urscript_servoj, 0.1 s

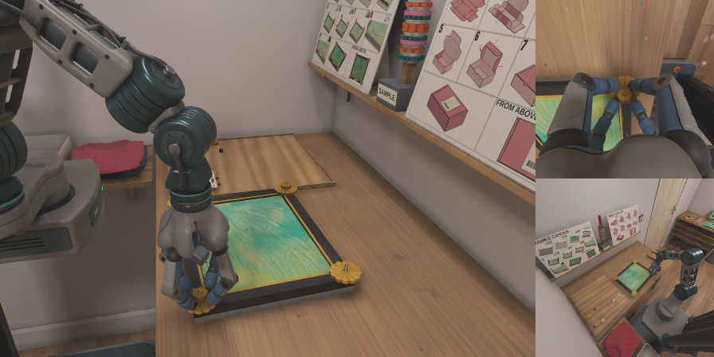R joints 94 -72 19 118 0 43 -158, 362 -296 59, 0 0 -100, -72 69 0, 36, tips 0 -28 157, 27 0 158, 0 27 157, -28 0 158. Torso joints 560. Base. Camera 341 -844 520, 21 87 -44, 97 -23 1
servoj([1.6473, -1.2552, 0.3375, 2.0620, -0.0003, 0.7424, -2.7661])
rq_move(198)
set_thumb([0.000, -0.028, 0.157])
set_index([0.027, 0.000, 0.158])
set_middle([0.000, 0.027, 0.157])
set_ring([-0.028, 0.000, 0.158])
set_torso([0.560])
set_base([0.000, 0.000, 0.0000])

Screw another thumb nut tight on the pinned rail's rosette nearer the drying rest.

servoj([1.6500, -1.2567, 0.3372, 2.0625, -0.0009, 0.7418, -2.8891])
rq_move(197)
set_index([0.028, 0.000, 0.158])
set_middle([0.000, 0.028, 0.157])
set_base([0.000, 0.000, -0.0002])
